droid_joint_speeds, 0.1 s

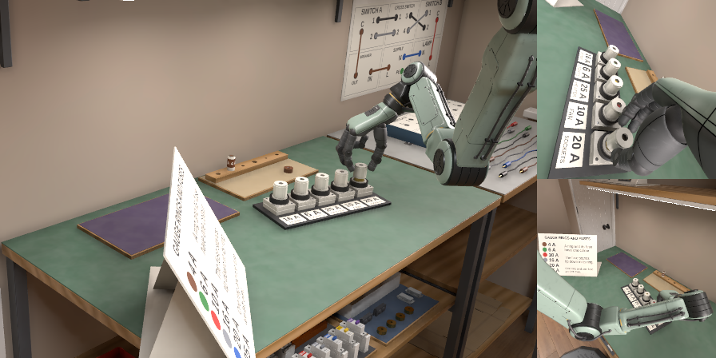R joints 52 20 93 39 -108 -75, 479 -307 90, 0 0 -100, 80 60 0, 37, tips 19 28 149, 31 84 150, 9 84 150, -13 48 80. Torso joints 724. Base. Camera -130 1282 723, 45 -81 -38, -86 -51 8

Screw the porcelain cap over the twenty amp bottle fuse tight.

[0.00, 0.00, 0.01, 0.00, 0.00, 0.00, 0.70, 0.002, 0.020, 0.000, -0.010, -0.009, 0.000, 0.000, -0.021, 0.000, 0.000, 0.000, 0.000, 0.000, 0.000, 0.000, 0.00]
